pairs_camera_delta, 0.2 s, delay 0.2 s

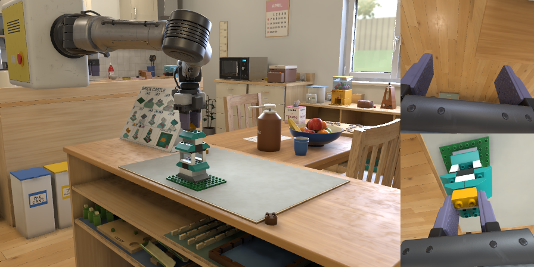R -33 -30 1248, 1 98 20, 75 -14 65, 30. L -547 -302 1911, 1 98 20, 62 15 -77, 94. Base. Camera 413, -1 -98 -20

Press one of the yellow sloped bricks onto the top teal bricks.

R: position x=-2 y=+1 z=+1 rotation rx=-0.1 ry=+0.1 rz=+0.0 grip=-12 | L: position x=+0 y=+0 z=+0 | base forward=+0 left=+0 turn_left=+0.0
